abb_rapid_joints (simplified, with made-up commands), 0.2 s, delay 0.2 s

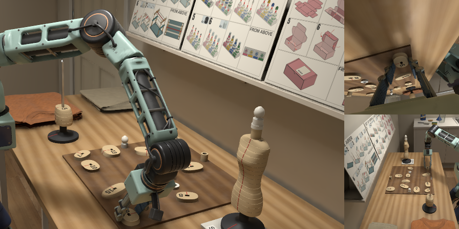R joints 39 70 -38 76 49 87 1, 318 -353 34, 0 59 -81, -100 0 0, 45. Torso joints 393. Base. Camera -115 -1189 634, 51 79 -33, 85 -52 7
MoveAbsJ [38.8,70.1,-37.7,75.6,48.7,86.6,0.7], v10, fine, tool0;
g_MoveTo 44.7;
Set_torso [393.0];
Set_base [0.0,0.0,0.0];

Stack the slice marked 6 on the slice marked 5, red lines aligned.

MoveAbsJ [34.8,65.7,-39.9,78.8,45.2,88.6,-2.2], v200, fine, tool0;
g_MoveTo 40.5;
Set_base [0.2,-0.1,0.0];
